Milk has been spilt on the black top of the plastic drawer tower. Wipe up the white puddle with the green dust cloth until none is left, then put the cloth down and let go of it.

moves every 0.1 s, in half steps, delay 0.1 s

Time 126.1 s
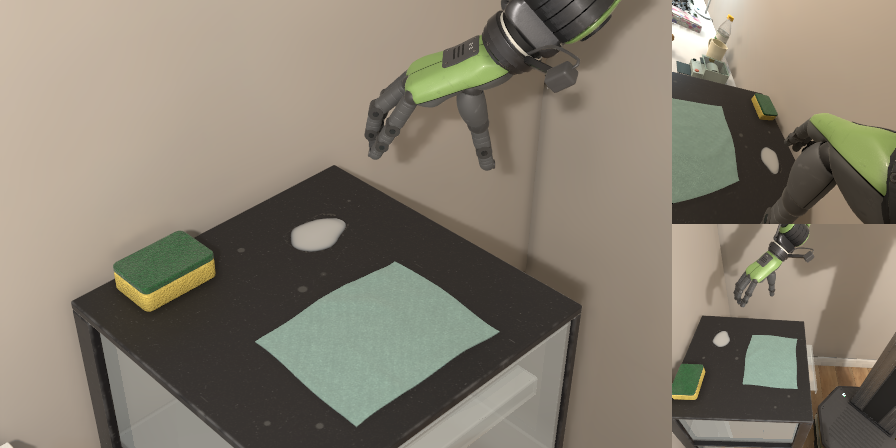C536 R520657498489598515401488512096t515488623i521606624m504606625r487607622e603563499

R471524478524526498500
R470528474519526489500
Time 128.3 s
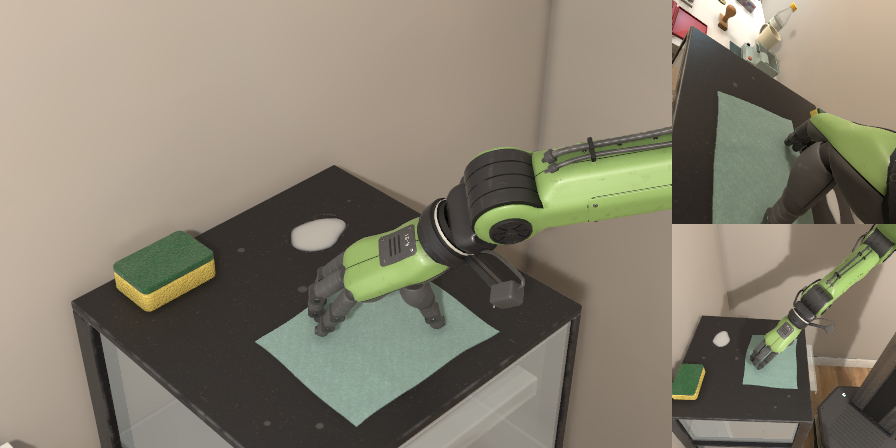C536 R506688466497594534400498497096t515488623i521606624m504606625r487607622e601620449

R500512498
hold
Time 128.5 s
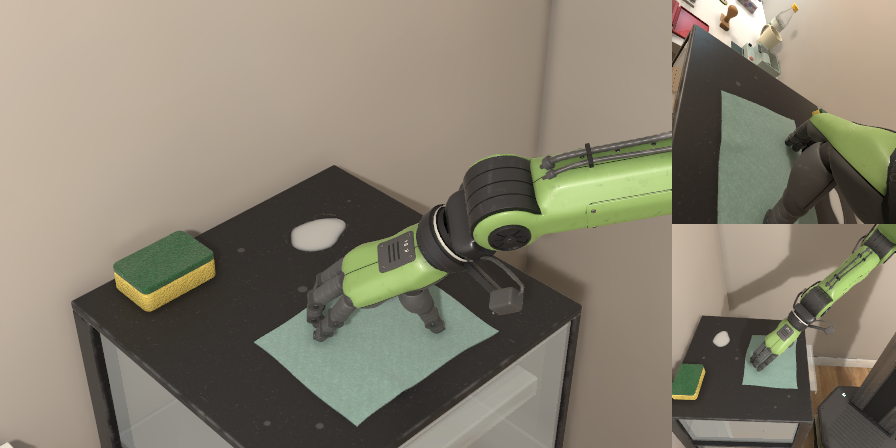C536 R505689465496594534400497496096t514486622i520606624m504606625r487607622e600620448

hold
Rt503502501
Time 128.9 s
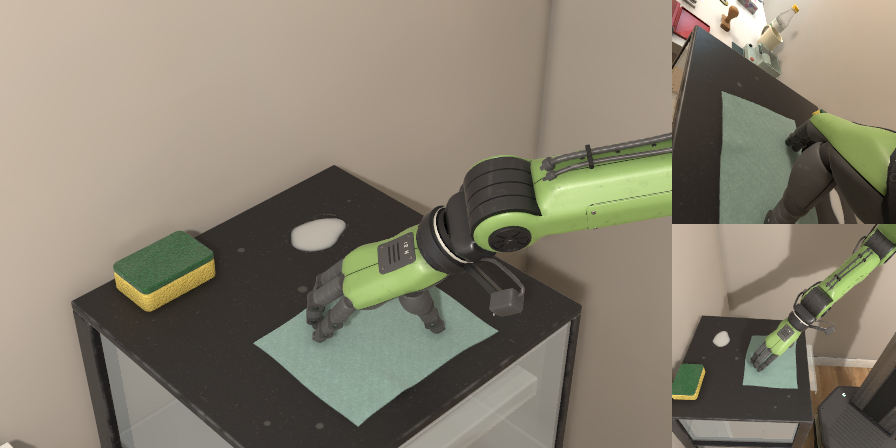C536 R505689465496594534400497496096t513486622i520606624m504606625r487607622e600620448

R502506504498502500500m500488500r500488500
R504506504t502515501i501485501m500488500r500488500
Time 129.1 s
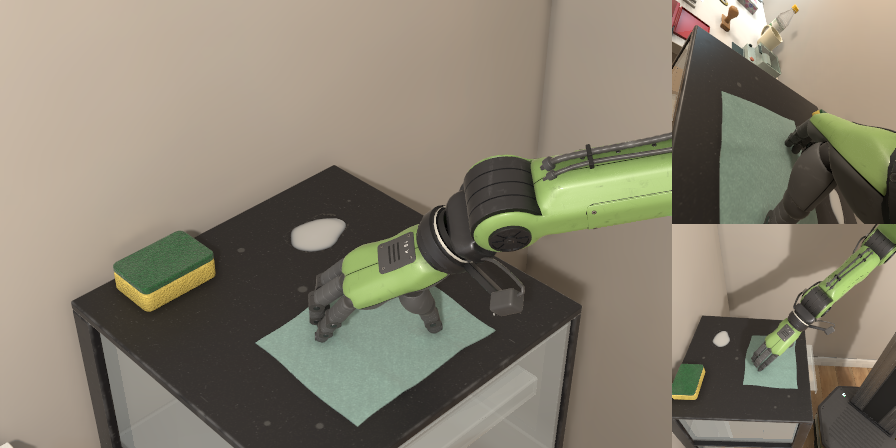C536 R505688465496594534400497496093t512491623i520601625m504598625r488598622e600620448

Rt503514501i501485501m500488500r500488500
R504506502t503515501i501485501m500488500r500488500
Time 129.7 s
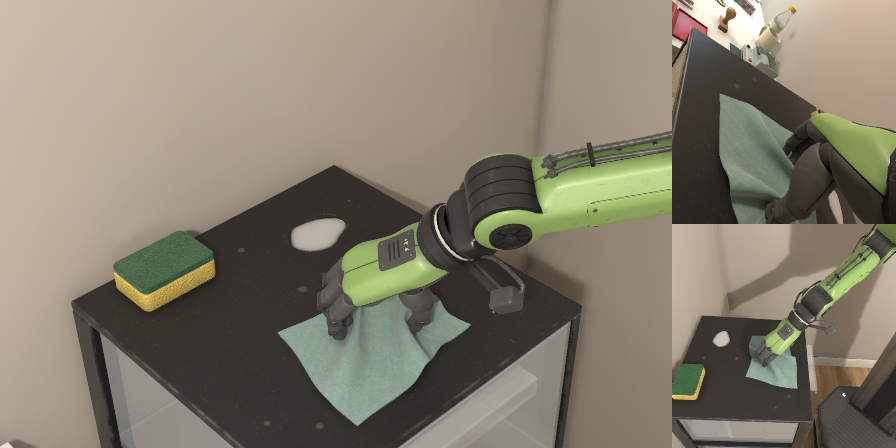C536 R505688465495594534400497496054t513510624i520584625m504576625r488576622e601620448

Rt502511500i501488500m500489500
Rt502510500i501488500m500495500r500495500
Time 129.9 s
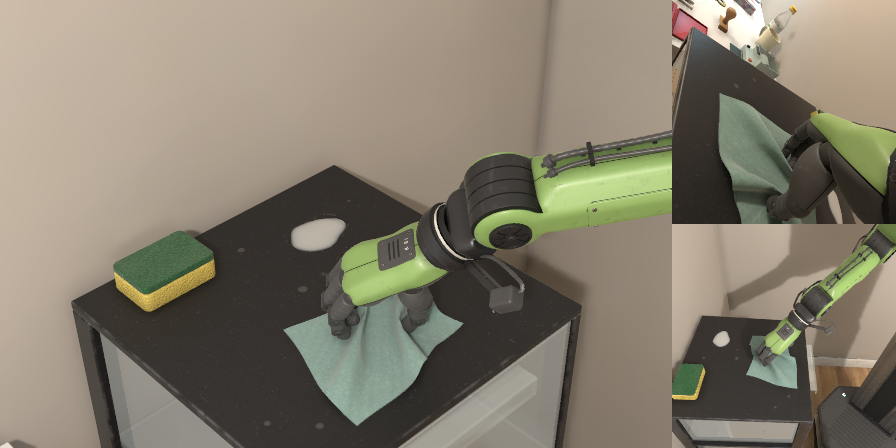C536 R505688465495594534400496496043t514516624i520579625m504569626r488569622e601620449

Rt501511500i501488500m500496500r500496500
Rt501504500i501493500m500499500
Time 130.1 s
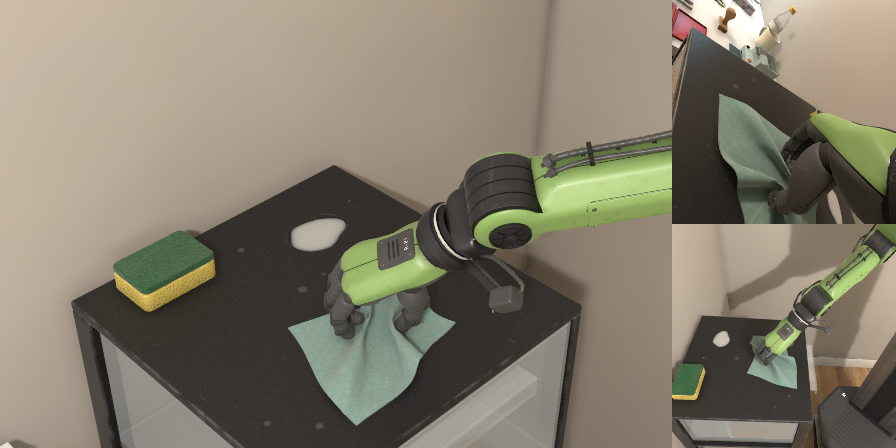C536 R504688465495594534400496496032t514522624i520575626m504565626r488566622e601620449

R508510503t501511497i500491498m500493498r500496500
R508510503500500498500t502522493i500484496m500489497r500495500
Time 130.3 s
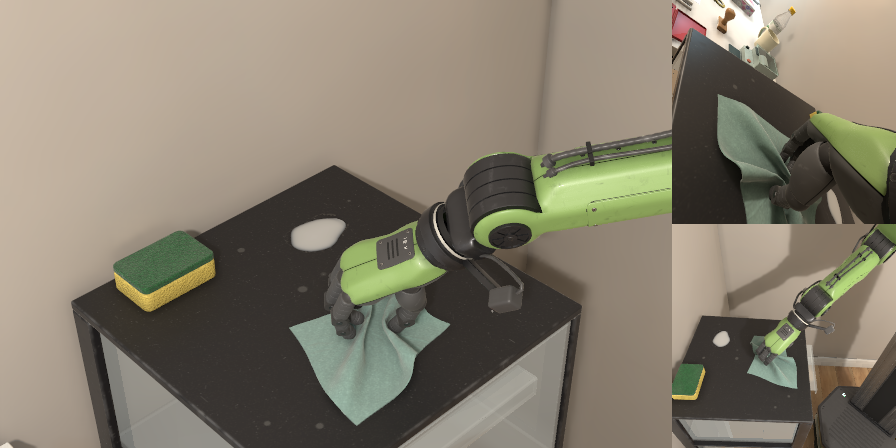C536 R504688465495594534400496496027t515526624i521573626m504564625r488564622e601620449

Rt503529489i500479494m500488496
Rm500491497
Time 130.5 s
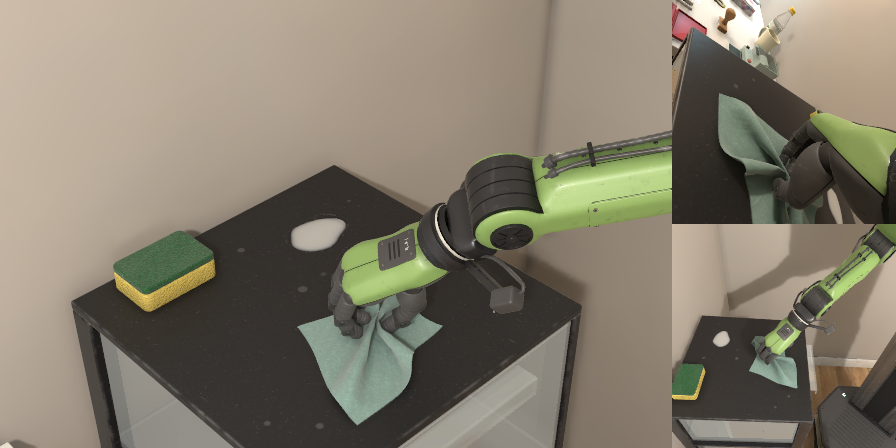C536 R505688466494594534400495496005t516540620i520563624m504556623r488560622e601620449

R504504500t501510496r500497500
Rt500506499i500494499m501494499r500496500
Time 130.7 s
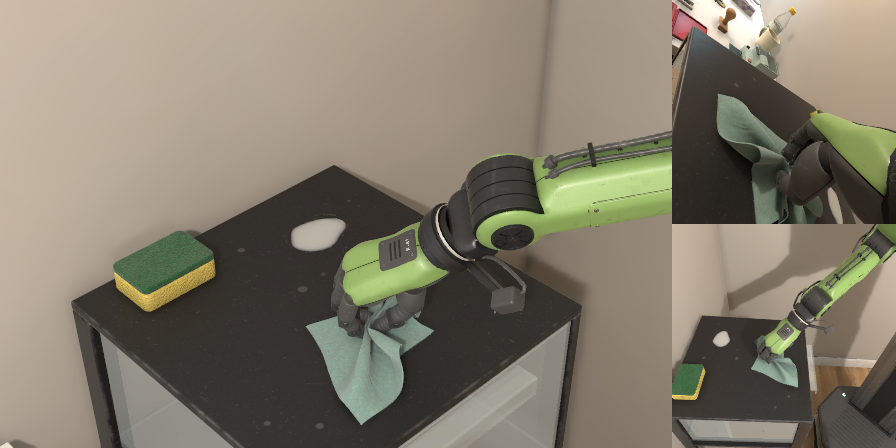C536 R505688466494594534400496496000t517544619i521560623m504555623r488559622e601620449

Rt500501501i500496500m501495500
R504504500t500498501i500498500r500497500
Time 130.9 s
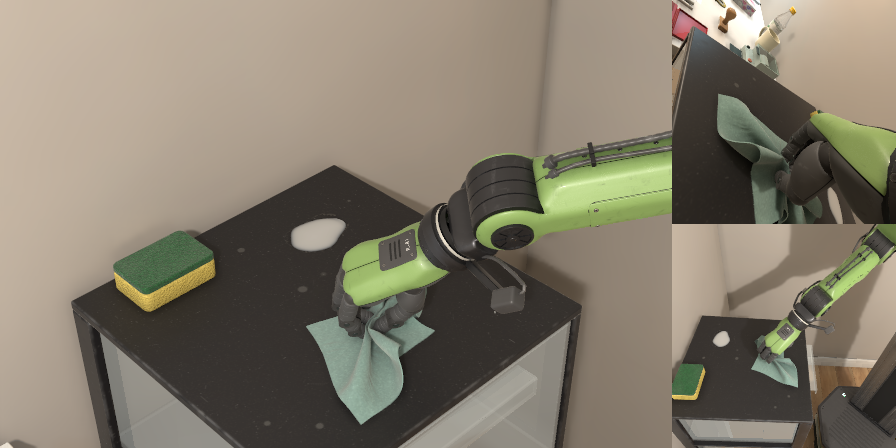C536 R505688466494594534400496496000t517543620i521560623m504555624r488556622e601620449

R504504500500500500500t499497501i500498500r500497500
Rt499496502i500499501m500497500r500497500
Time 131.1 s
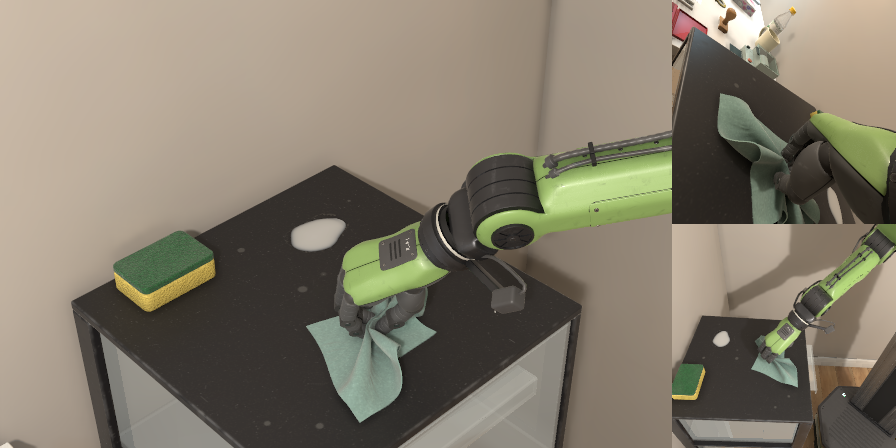C536 R505688466494594534400496496000t517541621i521560624m504553625r488555622e601620449

Rt499496502i500500501
Rt499496502i500501501
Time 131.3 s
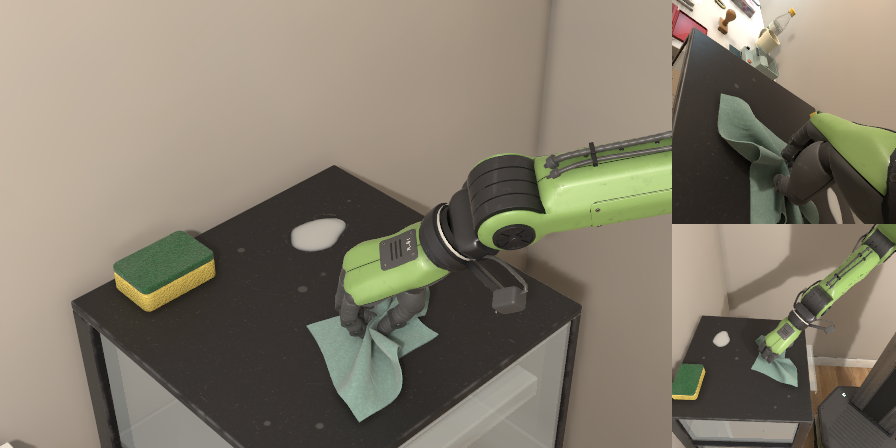C536 R505688466494594534400495495002t516538622i521559624m504551625r488553622e601620449

R506504502500500500500m500499500r500498500
hold
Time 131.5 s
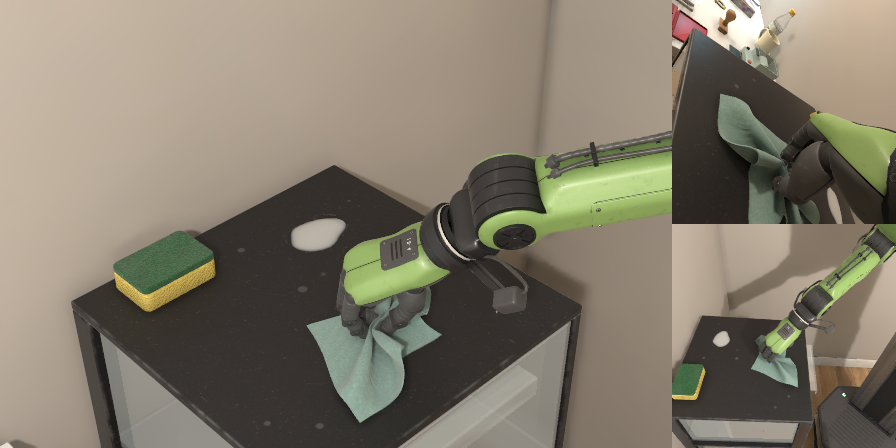C536 R505688465494594534400495495004t516536623i520559624m504551625r488552622e601620449

R504504502500500500500
R504504502500500500500
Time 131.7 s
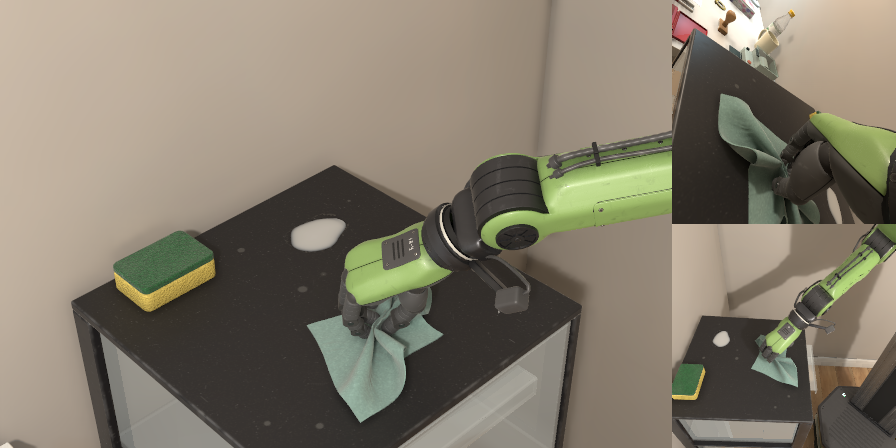C536 R505688466493594534400494495004t516535624i520560625m504550625r488551622e602620449

R504504502500500502500t500499500
hold
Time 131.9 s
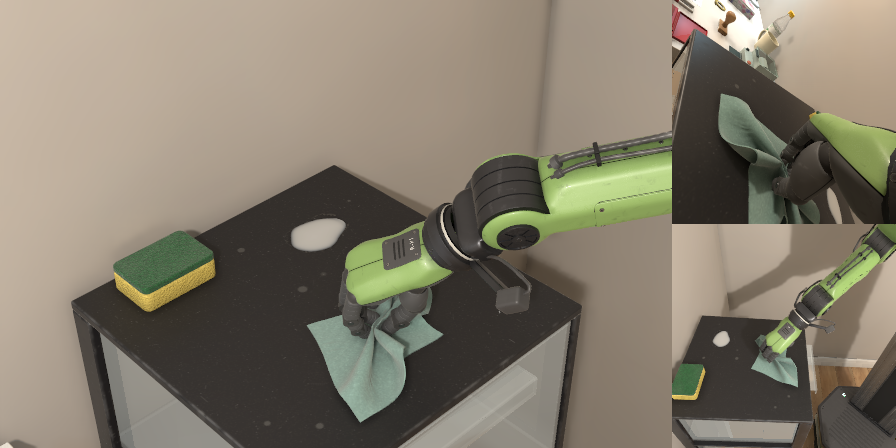C536 R505688466492594534400494495004t516536624i520560625m504550625r488551622e602620449

hold
R502502502t500501500i500499500m500499500
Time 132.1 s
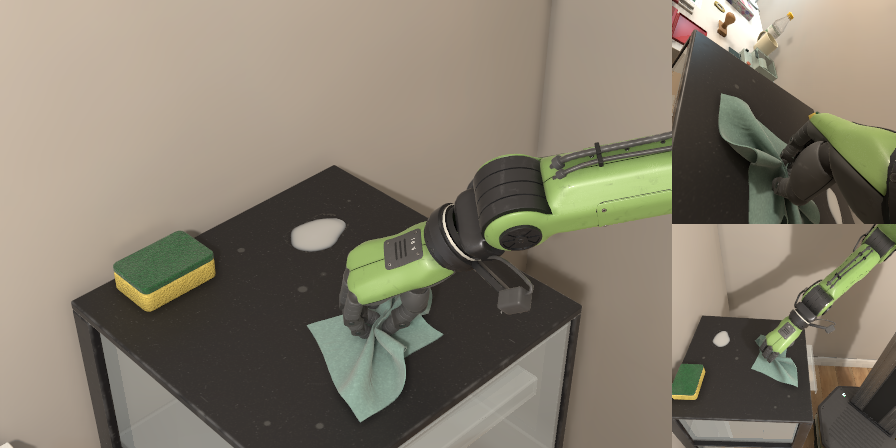C536 R505688466491594534400493495004t516536623i520560625m504550625r488551622e602620449

R502502502500500500500t500508498i500495499m500497499
R502502502500498502500t501516494i500490497m500495497
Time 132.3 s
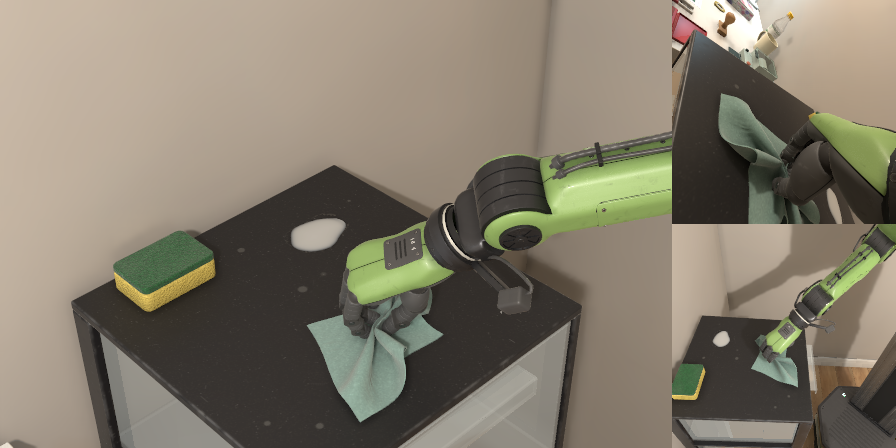C536 R505688466492594534400493495004t516536623i520560625m504550625r488551622e602619449

Rt502522491i500487495m500493496r500499500
R502500500m501492496
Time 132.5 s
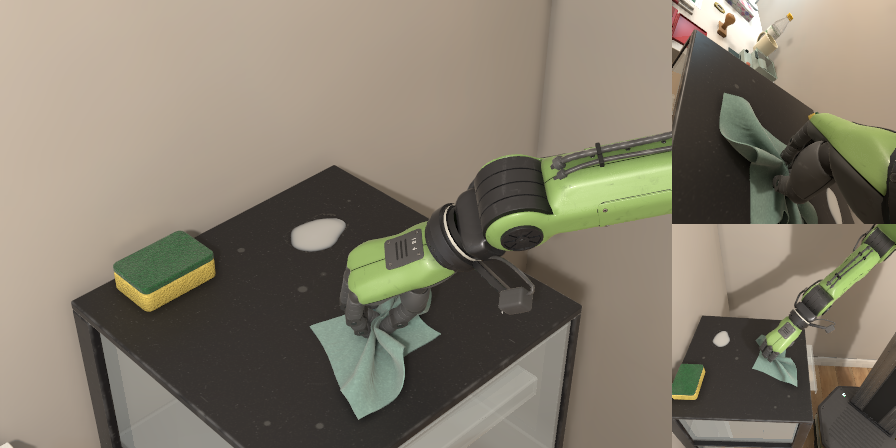C536 R505688466490594534401492494000t516539623i521556624m504550625r488551622e603619449

R502500500500500502500
R500500500500498502500t502520491r500499500
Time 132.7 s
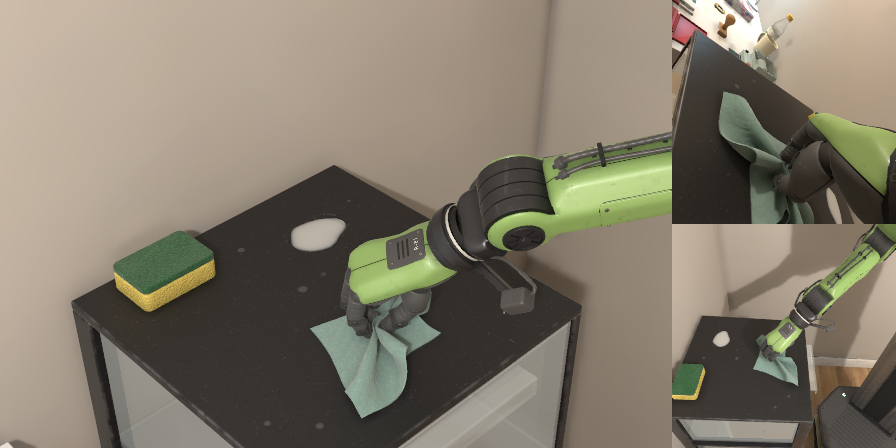C536 R505688466490594534401492494000t516539623i521556624m504550625r488550622e603619449

R500498500500498502500t501517493i499491497m500492496
R498486502498502502500
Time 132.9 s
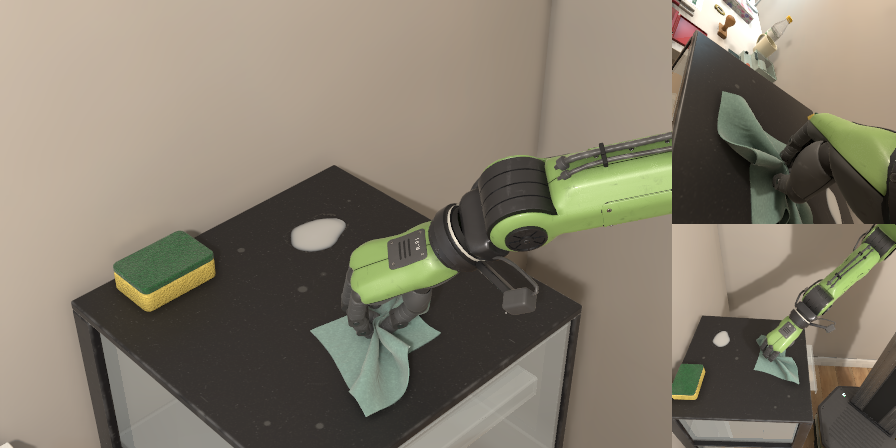C536 R505688466489594534401491493000t517539623i521556624m505551626r488549622e603619450

R496472506496506504500t500514495i499493498m500493497
R491460509493510508500t500507498i500497499m500495498r500499500
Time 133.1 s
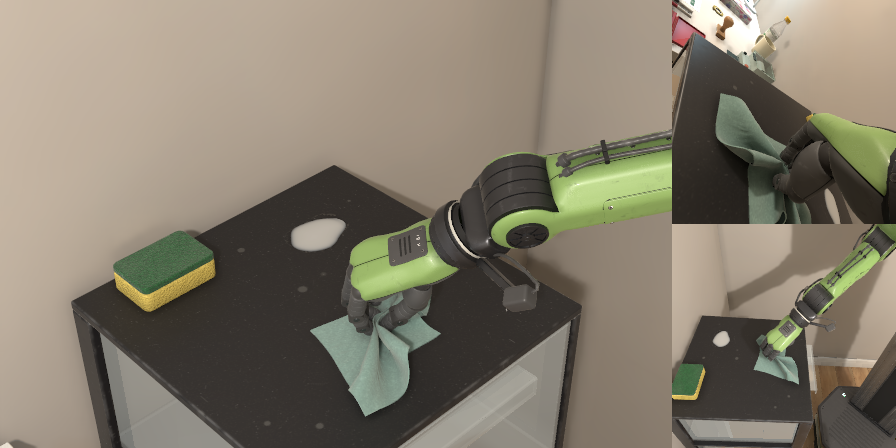C536 R505686466489594533401490494000t516539623i521556624m504550625r488549622e604619450

R487456515491512509500t500508498i500496499
R476456528491516511500m500494498
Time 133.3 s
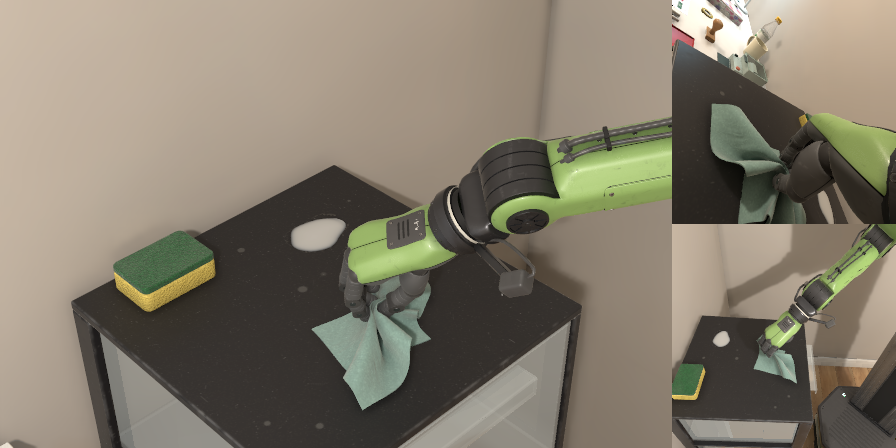C536 R504682467487594531401487498000t516539623i521556625m504550626r488549622e605618452

R465462542491518513500
R454466553491518517500t500509497r500499500
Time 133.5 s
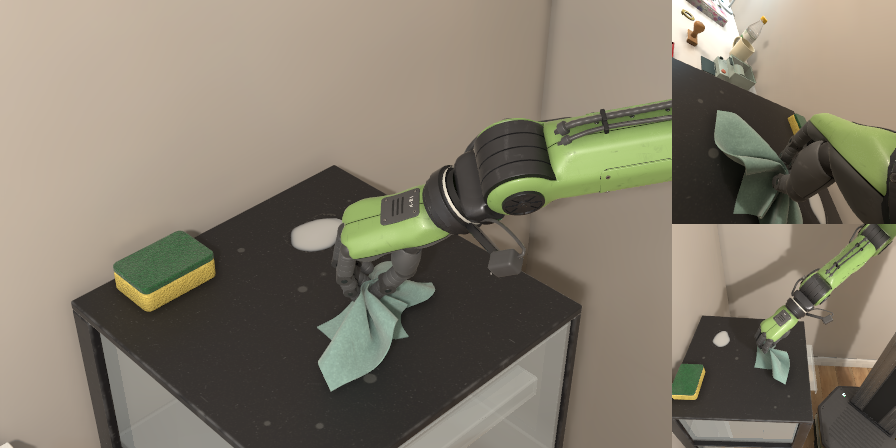C536 R502677470485595528402483504000t516539624i521556625m503549626r488548622e604616455

R452472555491516517500i500495498
R467482538495510512500m501494497
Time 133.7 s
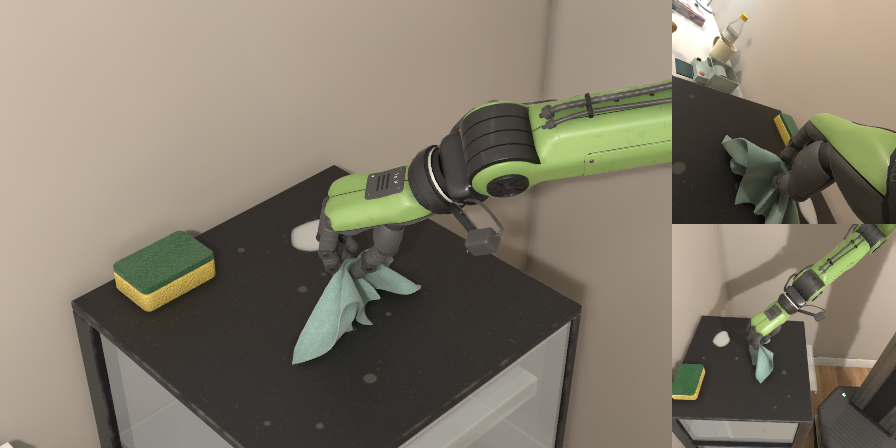C536 R497674475481595526403477511000t516539624i521556625m503549626r488548622e601615459

hold
R500498502500500502500
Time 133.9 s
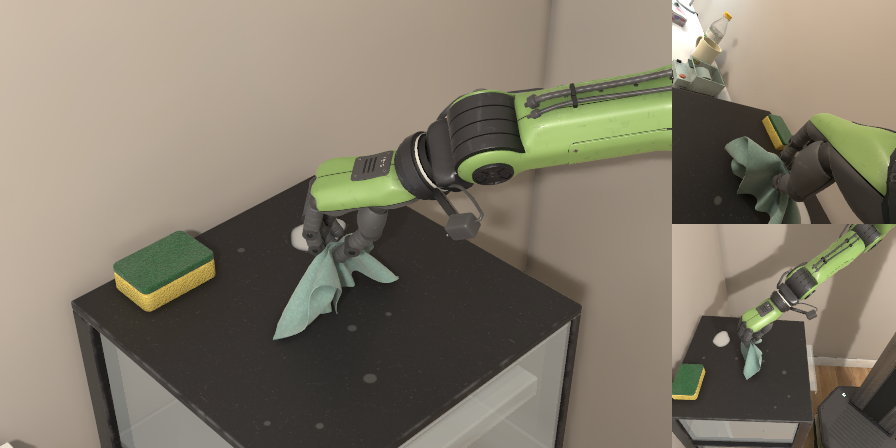C536 R494673479479594525404475514000t516539624i521556625m503549626r488547622e599614461

R500498500
hold
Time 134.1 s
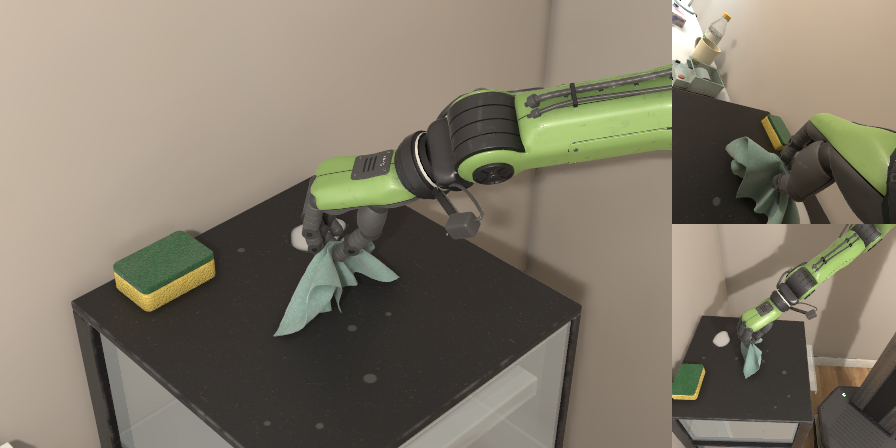C536 R494673479478594525405474514000t516539624i521556625m503549626r488547622e599614461

hold
hold
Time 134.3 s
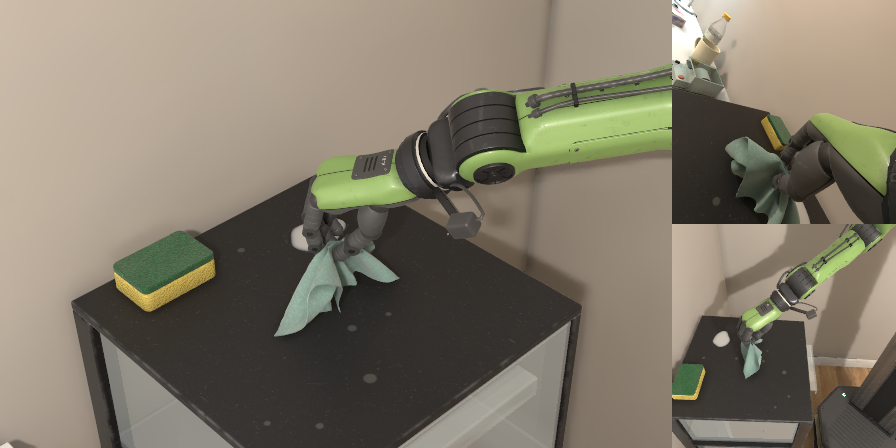C536 R494673479478594525405474514000t516539624i521556625m503549626r488547622e599614461

hold
R481516519498504504500
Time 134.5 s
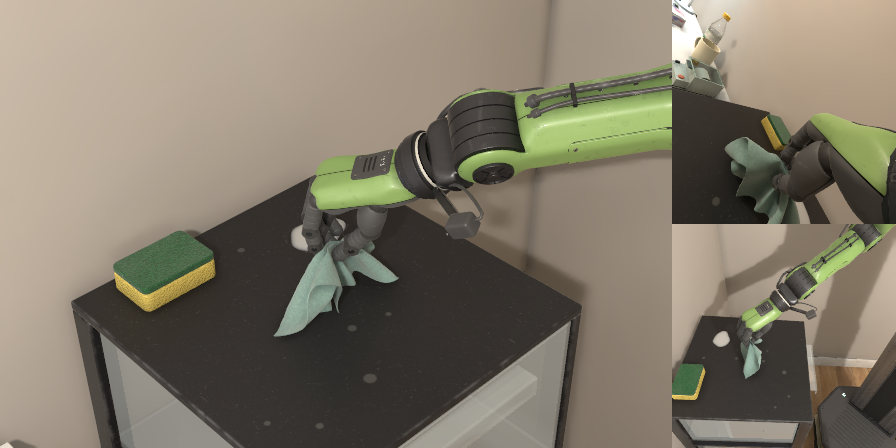C536 R494673479478594525405474514000t516539624i521556625m503549626r488547622e599614461

R461534539495510508500
R452546551493512510500
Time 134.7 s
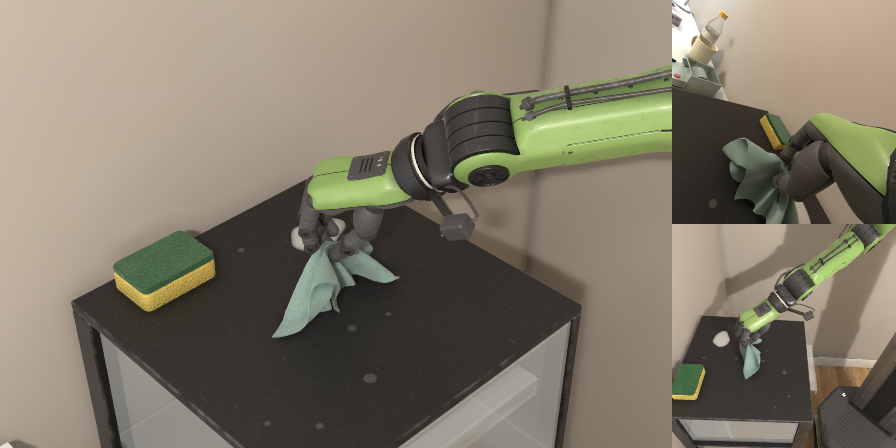C536 R492675481477594524405472516000t516539624i521556625m503549626r488547622e597614461

R456546555495512508500t500512496i499494498
R468544558498510506500t500515494i499492497m501493496
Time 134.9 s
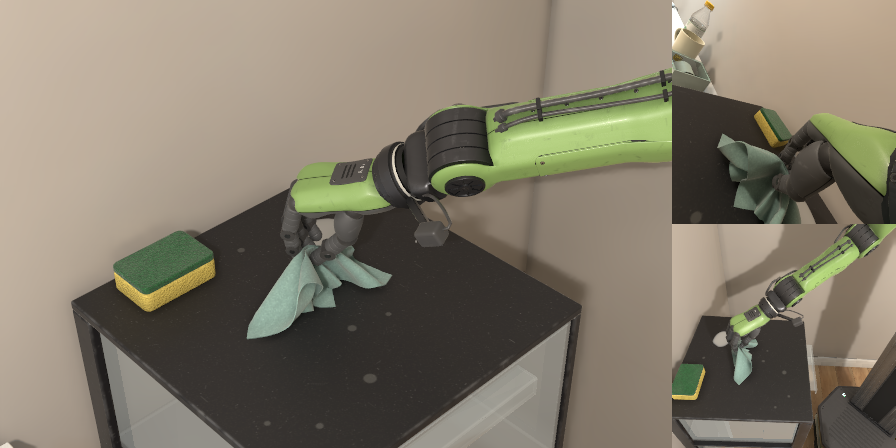C536 R487680486475594523407470521000t516539624i521556625m503549626r488547622e591616460

R480538559498510506500t501517494i499491497m501492496
R494530558498510504500t501519492i499489496m501491496
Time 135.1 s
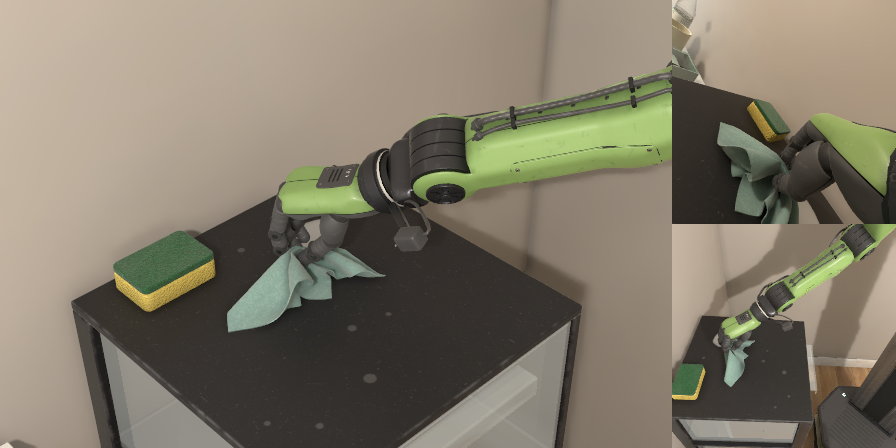C536 R484684492474594523408468525000t516539623i521556625m503549626r488547622e584616459

R504518558500510502500t502522491i499488495m501491495
R512510557500510500500t501515494i500491497m502492496
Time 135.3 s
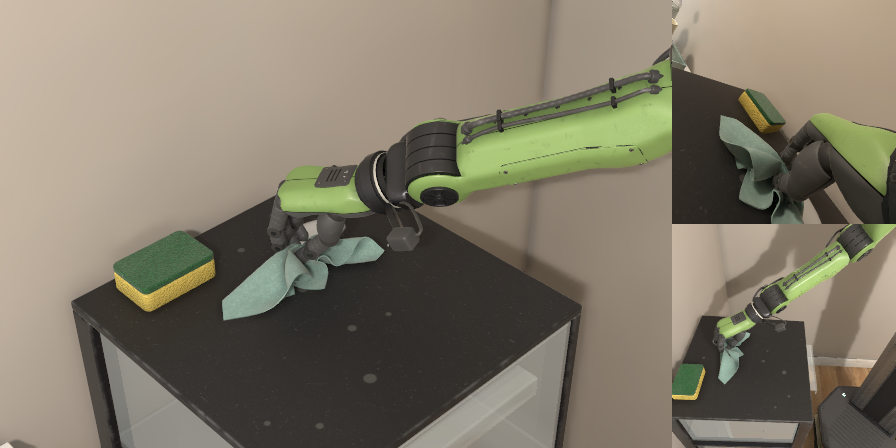C536 R483687498473593523410467528000t516540623i521556625m503549626r488547622e580615459

R518506557500510498500t500512496i500493498m502494497
R522506558500510498500t500514495i500491497m502493497
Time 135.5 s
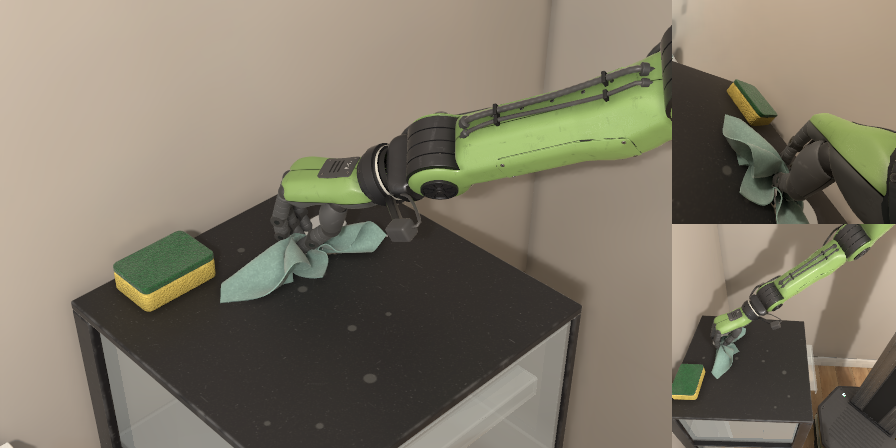C536 R484687503474593524411467531000t517541623i521557625m504549626r488547622e578614461

R522506558500510498500t500516494i499489496m501492496
R522506558500510498500t500518492i499488495m501491495
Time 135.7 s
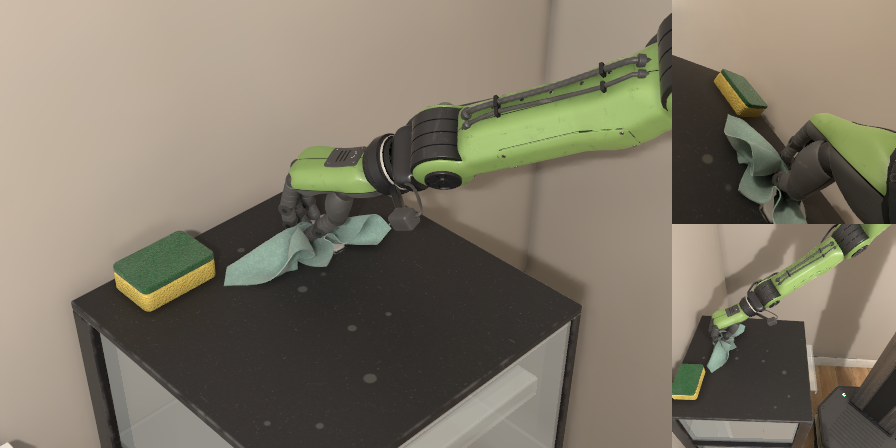C536 R486687508475593525412467534000t518541623i521557625m504549627r488547622e577613462

R524506560500512498500t500521491i499486495m501490495
R524506564500512500500t500522490i499485494m500489494
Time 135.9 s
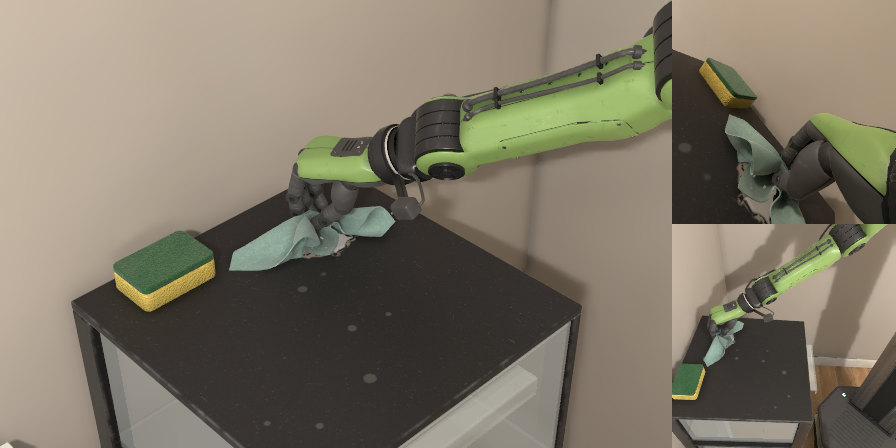C536 R488687514476593526413467537000t518541623i521557625m505549627r488547622e576612464

R517506567500514498500
R498506562500516498500
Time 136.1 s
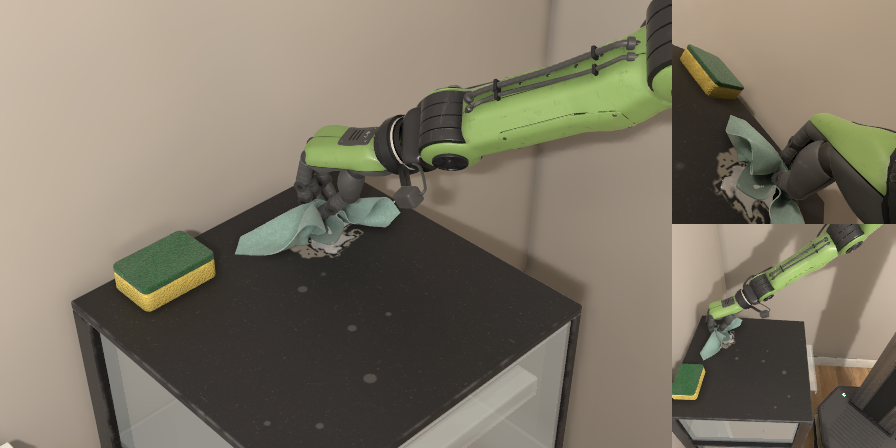C536 R490687520476593527415467541000t518541623i522557626m504549627r488547622e575610466

R473506544500514498500m502491495
R454506499500504498500
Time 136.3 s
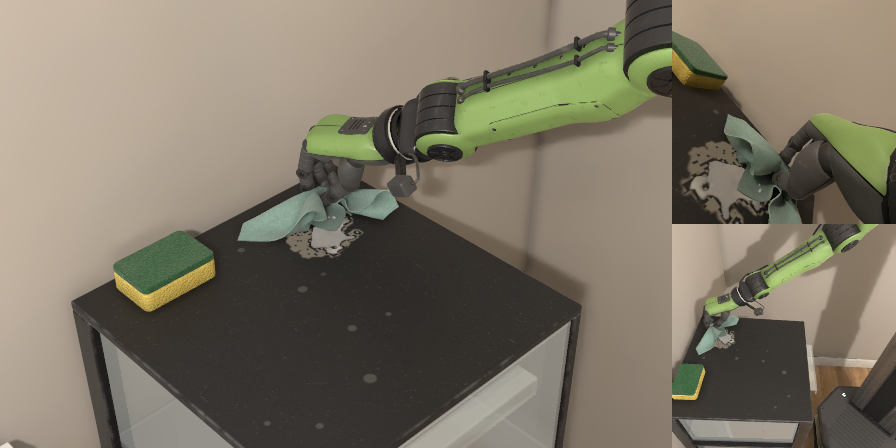C536 R490687526478593528417467546000t518542623i522557626m502547626r488547622e570608467

R445506452500492498500
R446504420500484500500
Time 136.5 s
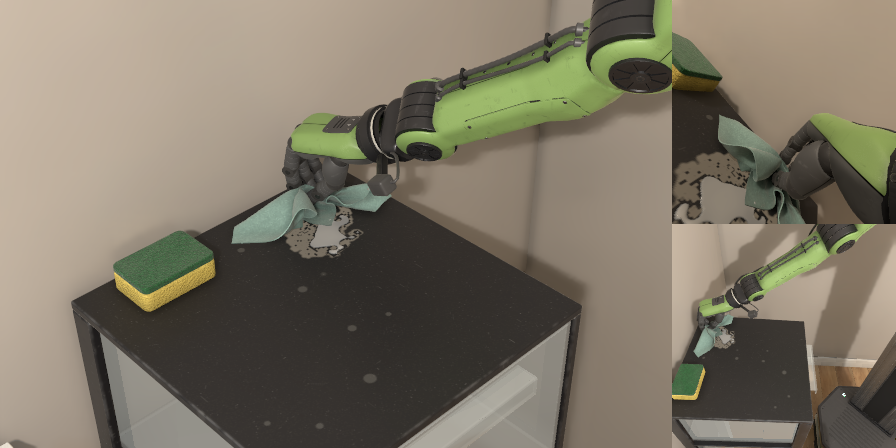C536 R485687525479594528417467546000t518542623i522557626m504548626r488547622e562607466

R452504406500482500500
R463504401500480500500
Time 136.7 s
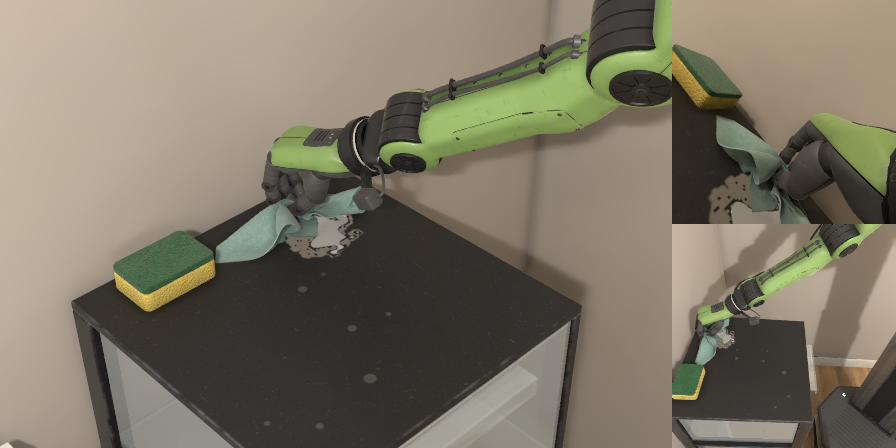C536 R479687517477593527415467541000t518542623i522557626m504548626r488547622e562608463

R475504400500480500500
R506504410500482500500
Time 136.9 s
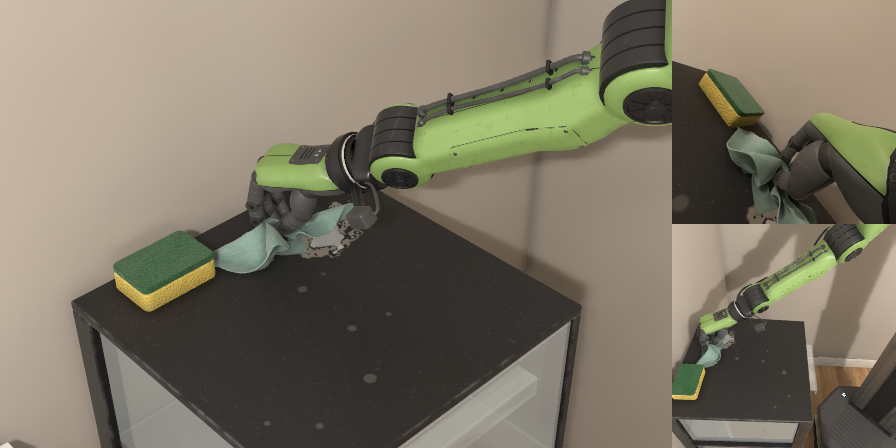C536 R476687507475593526412467535000t518542623i522557626m504548626r488547622e564611460

R537504426500484498500
R567504463500488500500
